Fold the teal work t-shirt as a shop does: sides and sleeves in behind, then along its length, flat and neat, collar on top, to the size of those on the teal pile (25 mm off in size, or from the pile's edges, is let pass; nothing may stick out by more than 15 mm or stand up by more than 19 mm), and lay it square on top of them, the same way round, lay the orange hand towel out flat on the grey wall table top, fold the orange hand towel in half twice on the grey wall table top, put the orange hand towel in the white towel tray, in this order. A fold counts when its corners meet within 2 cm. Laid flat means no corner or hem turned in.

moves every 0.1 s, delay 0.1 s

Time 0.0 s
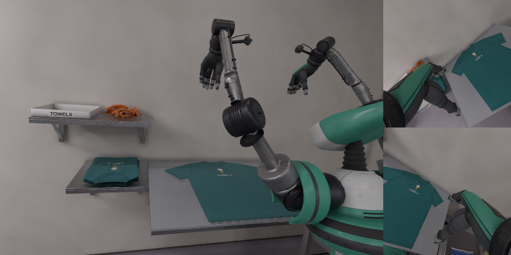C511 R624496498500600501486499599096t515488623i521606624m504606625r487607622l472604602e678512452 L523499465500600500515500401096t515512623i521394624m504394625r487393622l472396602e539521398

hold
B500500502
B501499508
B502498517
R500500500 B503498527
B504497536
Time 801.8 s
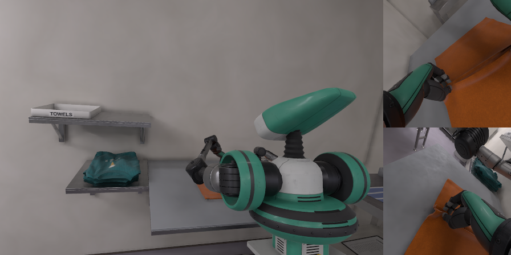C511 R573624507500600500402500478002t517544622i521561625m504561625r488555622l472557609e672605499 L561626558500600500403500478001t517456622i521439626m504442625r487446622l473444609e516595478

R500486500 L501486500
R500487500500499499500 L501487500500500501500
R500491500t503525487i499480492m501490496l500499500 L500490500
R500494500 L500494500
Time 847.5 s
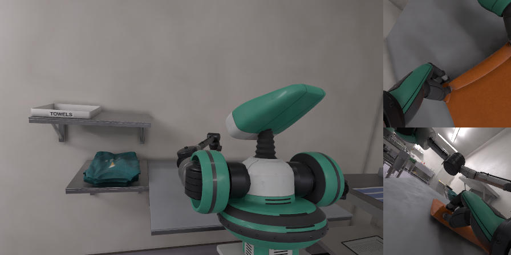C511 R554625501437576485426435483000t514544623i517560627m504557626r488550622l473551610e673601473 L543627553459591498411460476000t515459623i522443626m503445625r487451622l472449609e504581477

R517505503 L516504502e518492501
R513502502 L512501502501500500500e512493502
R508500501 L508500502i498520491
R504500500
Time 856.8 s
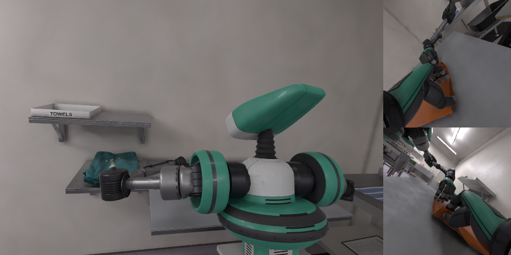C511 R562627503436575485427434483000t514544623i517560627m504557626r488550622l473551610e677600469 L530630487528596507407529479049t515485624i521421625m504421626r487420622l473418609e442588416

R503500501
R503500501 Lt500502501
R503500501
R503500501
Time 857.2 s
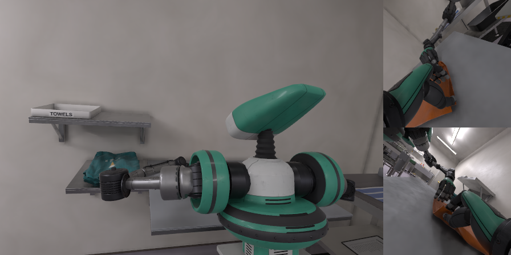C511 R564627503436575485427434483000t514544623i517560627m504557626r488550622l473551610e678600468 L530630487528596507407529479049t515485624i521421625m504421626r487420622l473418609e442588416

R504500501
Lt499503500
hold
hold
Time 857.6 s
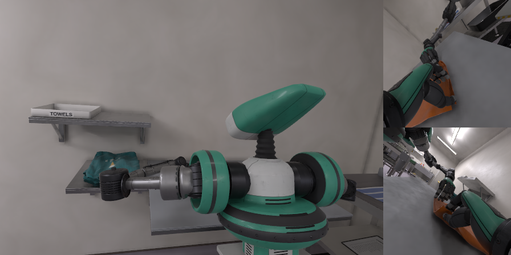C511 R565627503436575485427434483000t514544623i517560627m504557626r488550622l473551610e678599468 L530630487528596507407529479049t515485625i521421625m504421626r487420622l473418609e442588416

R500501500
R500502500500501501500t505527486i502476490
R502502500t504519491i502482493m501492496r499502500l499503500
R504500501t502505498i502490496m500496498r500505500l500505500 Lt500504499
R506499501t499489501i500502498m500505499r500511500l500512500
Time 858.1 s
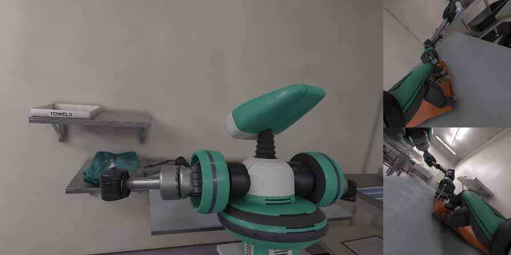C511 R565628503435575486427434484001t515543623i521560627m504558626r487551622l472552609e678600467 L530630487528596507407529479049t515485625i521421625m504421626r487420622l473418609e442588416

R507499502t500493502i500497499m500500499r500506499l500506500 L500502500
R509498502500500499500t499488501i500503499m500505499r500508499l500507500
R510497502t500484500i500509499m500509500r500511500l500507500
R511495502500500498500t500489500i500511499r500510500l500508500e505489498 Lt500503501
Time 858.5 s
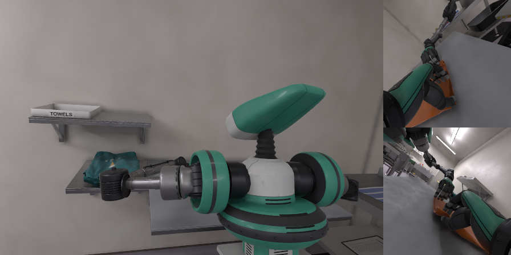C511 R568627504436575486427434484014t515532625i521561625m504561625r487561621l472561610e680598466 L530630487528596507407529479050t515486624i521421625m504421626r487420622l473418609e442588416

R510494502500500497500t500494500i500507500r500507500l501508500 L500501500
R508489502501500495500l500506500
R505487501501500493500t500501500i500499501
R501488501501500494500i500499500
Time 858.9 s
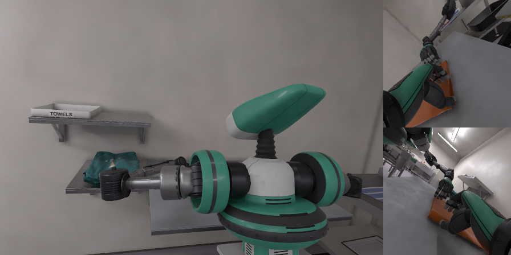C511 R572624505439578486423438483031t515523624i521570625m504569625r487569621l473571610e682594465 L530630487528596507407529479050t515486624i521421625m504421626r487420622l473418609e442588416

R498492500501500495500t500503500i500498500m500499500r500499500l500499500
R494492498501499495500t500505499
R492489498501499493500t500503500i500498500m500498500r500498500l500498500
R488490498502500491500t500504500r500497500l500497500
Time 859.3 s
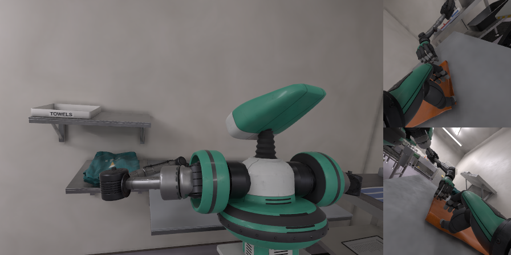C511 R571621504446583488419445482026t515527624i521568625m504568625r487569621l472571610e682592467 L530630487528596507407529479050t515486624i521421625m504421626r487420622l473418609e442588416

R484493498502500489500t501509498i500495499m500497499r500495500l500496500
R479498496503500489500t500502500i500496500m500496500
R477501496503500489500t500506498i500496499m500498499r500496500l500496500
R476504496502500489500t499497501i500500501m500499500r500499500
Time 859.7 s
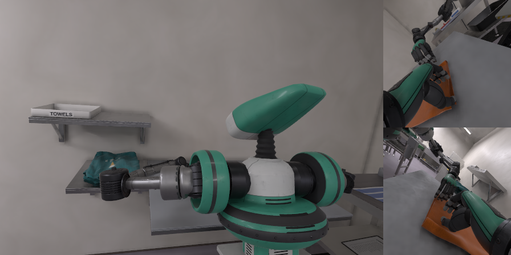C511 R565619503459591491412458480017t515532623i521563625m504565625r488564621l472567610e677592472 L530630487528596507407529479050t515486624i521421625m504421626r487420622l473418609e442588416

R477506497502500490500r500498500l500497500
R481510497502500490500t501505499i500497499m500498500
R485512497502500491500t500500501i500498500m500499501e484498516
R489514498502500492500t500501500i500498500m500501501r500499500
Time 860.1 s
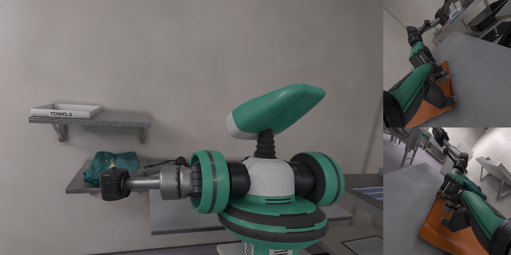C511 R557622502472596493406472479014t515534623i521562625m504563625r488562621l472563610e669593481 L530630487528596507407529479050t515486624i521421625m504421626r487420622l473418609e442588416

R493514499502500494500t501507498i500495499m500498499
R496512499501500496500t500501500i500499500m500499500
R498508500t501507498i500497499m500497499
R499503500501500499500t499496502i500502501m500499501
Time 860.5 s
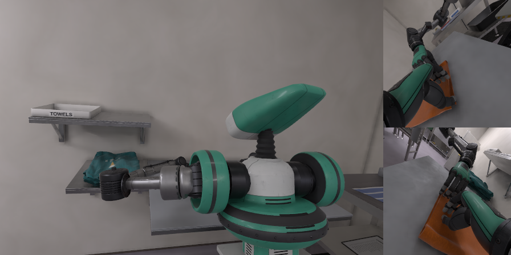C511 R554628502480598495404479479009t516537623i521559625m504562625r488561621l472563610e665593485 L530630487528596507407529479050t515485624i521421625m504421626r487420622l473418609e442588416

Rt499500500i500499500m500499500
Rt500505498i500496499m500498499
R500500500t500497501i500501500m500499500
hold
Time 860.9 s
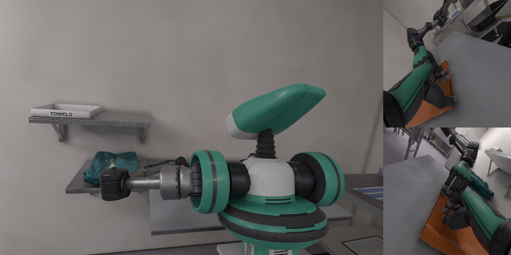C511 R554628502480598496404480479005t515539622i521557624m504560624r488561621l472563610e665593485 L530630487528596507407529479050t515485624i521421625m504421626r487420622l473418609e442588416

hold
R500501500
R500503500
hold
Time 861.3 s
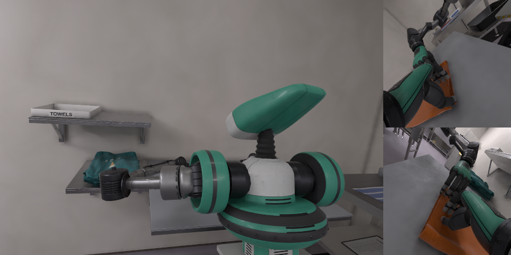C511 R554628502480598496404480479012t515533625i521560625m504560625r488561621l472563610e665593485 L530630487528596507407529479050t515485624i521421625m504421626r487420622l473418609e442588416

R500502500
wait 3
Lt499503500
hold
R499501500
Rt500500499
hold
R500501500
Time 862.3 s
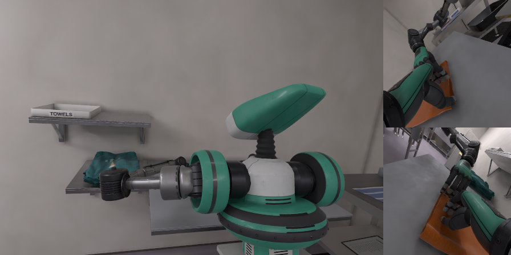C511 R554629502480598496404480479012t515534624i521560625m504560625r488561621l472563610e665594485 L530630487528596507407529479050t515486624i521421625m504421626r487420622l473418609e442588416

hold
Rt500501500m500499500r500496500l500495500
Rt500506499i500497499m500498499r500494500l500494500
R500501500t501508498i500496499 Lt500503501
Rm500498499
